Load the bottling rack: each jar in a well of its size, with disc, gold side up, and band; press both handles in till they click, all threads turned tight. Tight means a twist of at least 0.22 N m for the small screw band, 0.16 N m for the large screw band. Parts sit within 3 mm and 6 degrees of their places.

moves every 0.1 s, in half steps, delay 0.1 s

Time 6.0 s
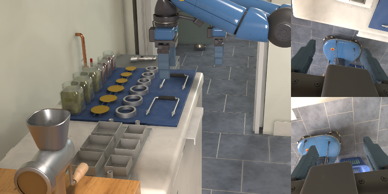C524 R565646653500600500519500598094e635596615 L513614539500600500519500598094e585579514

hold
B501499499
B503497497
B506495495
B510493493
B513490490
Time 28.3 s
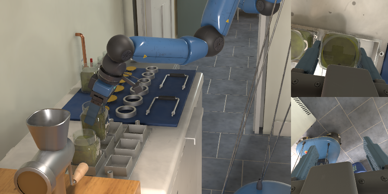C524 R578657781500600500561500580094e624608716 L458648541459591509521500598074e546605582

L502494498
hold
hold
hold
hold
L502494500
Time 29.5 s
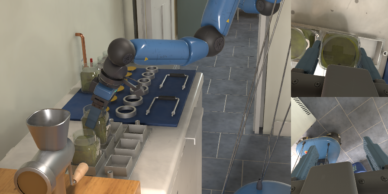C524 R578658781500600500561500580094e624608716 L458651540459591509521500598074e547605581

L502524500
L504520500
L502512500
L502504500
hold
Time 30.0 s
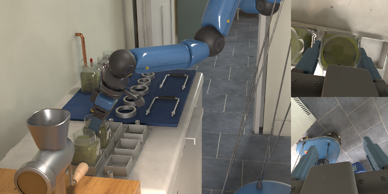C524 R578658781500600500561500580094e624608716 L458658540459591509521500598074e547606582

hold
L502498502500498500512
hold
hold
hold
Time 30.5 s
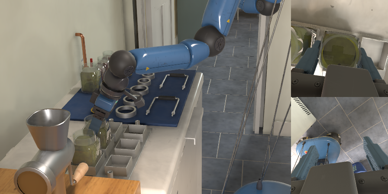C524 R578658781500600500561500580094e624608716 L458659540459591508520500598076e547606582

hold
hold
hold
hold
hold
L508486498
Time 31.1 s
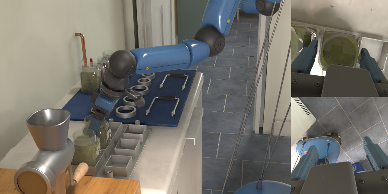C524 R578658781500600500561500580094e624608716 L458658540459591509521500598086e547606582

L514470497500500500497
L518454497498500502500
L522446503496500502500
L512446533488496503500
L498454568480492503500
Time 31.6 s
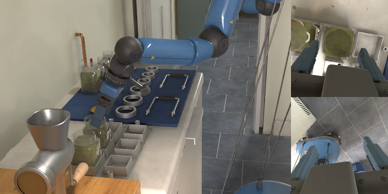C524 R578658781500600500561500580094e624608716 L462648540458590506520503598083e550607583

L489470596484494501500
L484484611
L482492615502502500500
L484494615504502498500
L483496617506502498500
